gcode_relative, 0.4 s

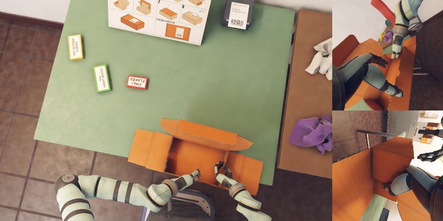R 376 -118 816, 78 -4 -63, 6 100 1, 0, tips 12 38 101, 17 47 104, 3 48 104. L 295 21 885, 14 -16 -98, -65 73 -21, 77, tips 12 6 104, 18 -85 105, 3 -84 105. Base. Camera 313 107 2160, 18 4 -98, 19 -98 0

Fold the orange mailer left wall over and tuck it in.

T1 G91 G1 X0.0 Y0.7 Z0.4
T2 G91 G1 X15.6 Y69.5 Z3.8 A-4.1 B-4.0 C-13.5 S80.6
T2 M100 (index) 0.1 -1.1 -0.1
